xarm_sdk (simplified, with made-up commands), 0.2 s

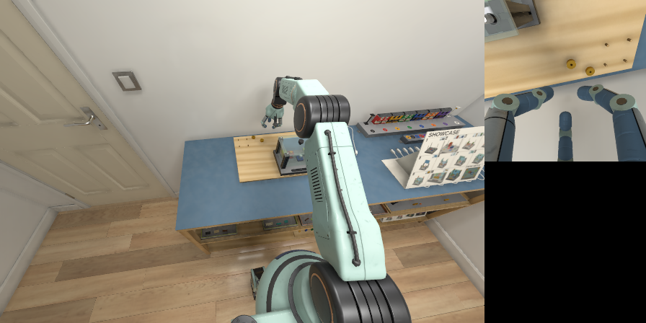R 729 -45 166, 23 5 -97, 63 75 19, 37, tips 0 -26 147, 23 14 147, -23 13 147. Base. Head -7 53. Camera 41 200 764, 60 -8 -80, -13 -99 0
arm.set_servo_cartesian([728.6, -44.7, 166.3, 169.0, 7.9, 138.3])
arm.set_gripper_position(219)
arm.move_thumb(0.0, -26.1, 146.9)
arm.move_index(23.0, 13.5, 146.5)
arm.move_middle(-22.6, 13.5, 146.9)
base.move(0.0, 0.0, 0.0)
head.move(-7.4, 53.0)

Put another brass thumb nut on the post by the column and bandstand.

arm.set_servo_cartesian([748.4, -26.2, 125.5, 170.7, 11.5, 153.8])
arm.set_gripper_position(217)
arm.move_index(22.4, 13.0, 146.8)
arm.move_middle(-22.5, 13.5, 147.0)
base.move(0.0, -0.2, 0.0)
